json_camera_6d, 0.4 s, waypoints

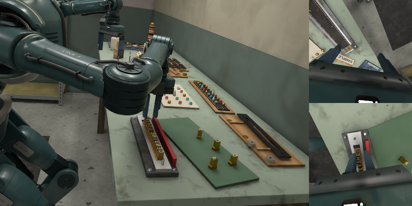R -13 32 851, -15 92 35, 95 3 32, 23. L -209 -247 1276, -15 92 36, -82 -32 47, 110. Base. Camera 1201, 14 -92 -36
{"right": {"position": [-0.013, 0.032, 0.851], "rotation": [-0.286, -0.383, 0.879, 0.947, 0.026, 0.320], "gripper": 0.023}, "left": {"position": [-0.209, -0.247, 1.276], "rotation": [-0.549, 0.228, -0.804, -0.823, -0.316, 0.472], "gripper": 0.110}, "base": [0.000, 0.000, 0.000]}

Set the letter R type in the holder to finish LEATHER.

{"right": {"position": [0.083, 0.043, 0.838], "rotation": [-0.760, -0.338, 0.555, 0.633, -0.195, 0.749], "gripper": 0.022}, "left": {"position": [-0.209, -0.247, 1.276], "rotation": [-0.549, 0.228, -0.804, -0.823, -0.317, 0.472], "gripper": 0.110}, "base": [0.000, 0.000, 0.000]}
